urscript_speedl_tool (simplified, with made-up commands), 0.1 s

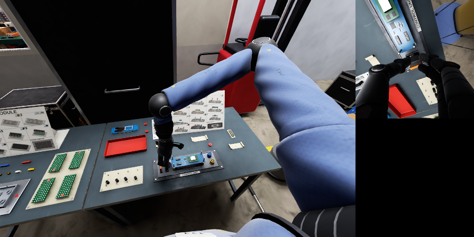R -57 649 366, 0 100 -1, -28 -1 -96, 18, tips 0 -21 176, 15 19 177, -15 19 178. Base. Head -12 43. Camera 776, 0 69 73, 100 0 0

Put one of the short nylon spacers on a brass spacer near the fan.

speedl(in_tool([-0.208, 0.157, 0.040, -0.04, -0.01, 0.78]), a=5)
rq_move(225)
set_thumb([0.000, 0.000, 0.000])
set_index([0.000, 0.000, 0.000])
set_middle([0.000, 0.000, 0.000])
set_base([0.000, 0.000, 0.00])
set_head([0.00, 0.00])
